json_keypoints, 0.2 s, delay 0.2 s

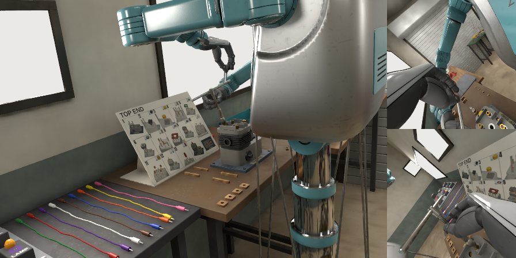R 386 -80 257, -72 69 -9, 68 67 -29, 4, tips 15 38 124, 21 57 125, 4 57 125. L 333 -96 382, -9 -33 -94, 25 90 -34, 4, tips 15 -37 124, 24 -56 125, 6 -56 125. Base. Camera -313 937 498, 61 -75 -26, -79 -60 -10
{"right": {"points": [471.8, -163.2, 267.8, 377.9, -87.9, 260.9, 394.0, -72.1, 253.9], "thumb": [14.8, 38.5, 124.0], "index": [20.9, 56.8, 125.0], "middle": [4.0, 57.4, 124.8]}, "left": {"points": [344.4, -55.9, 494.4, 336.2, -84.8, 377.6, 330.2, -106.4, 385.9], "thumb": [14.9, -37.5, 124.3], "index": [24.1, -56.5, 125.2], "middle": [6.2, -56.2, 124.9]}, "base": [0.0, 0.0, 0.000]}

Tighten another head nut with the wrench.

{"right": {"points": [466.9, -172.0, 265.7, 374.4, -95.1, 260.7, 388.2, -81.3, 256.4], "thumb": [16.9, 54.4, 118.1], "index": [20.3, 46.0, 120.9], "middle": [4.3, 51.5, 122.0]}, "left": {"points": [344.3, -55.9, 494.5, 336.1, -84.7, 377.6, 330.0, -106.5, 385.9], "thumb": [14.7, -37.6, 124.3], "index": [24.0, -56.3, 125.1]}}
